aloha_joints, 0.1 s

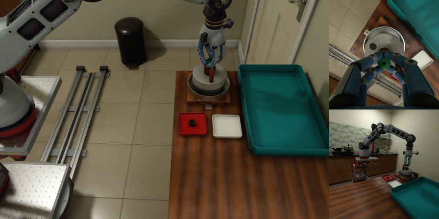R joints -21 54 61 0 65 69, 940 260 971, 0 0 -100, 67 -75 0, 2, tips 19 -10 146, 18 8 146, -18 12 147, -18 -9 146. Torso joints 450. Camera 855 -561 1624, -8 66 -75, 100 7 -5
[-0.368, 0.946, 1.062, -0.002, 1.133, 1.211, 0.02, 0.019, -0.010, 0.146, 0.018, 0.008, 0.146, -0.018, 0.012, 0.147, -0.018, -0.009, 0.146, 0.450]

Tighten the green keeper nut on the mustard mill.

[-0.367, 0.943, 1.064, 0.001, 1.135, 1.671, 0.00, 0.018, -0.007, 0.144, 0.018, 0.004, 0.144, -0.018, 0.005, 0.144, -0.018, -0.003, 0.144, 0.450]
